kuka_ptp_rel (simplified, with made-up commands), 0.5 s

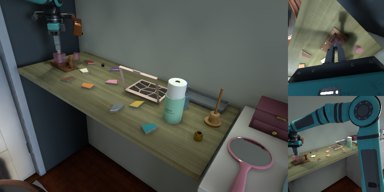R joints -37 6 98 0 76 69, 582 387 97, 0 0 -100, 53 85 0, 11. Camera 176 -579 409, 64 58 -50, 70 -71 7

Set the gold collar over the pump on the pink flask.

PTP_REL {A1 0.09, A2 -0.21, A3 -1.47, A4 -0.03, A5 1.76, A6 -0.09}
GRIP(46.9)
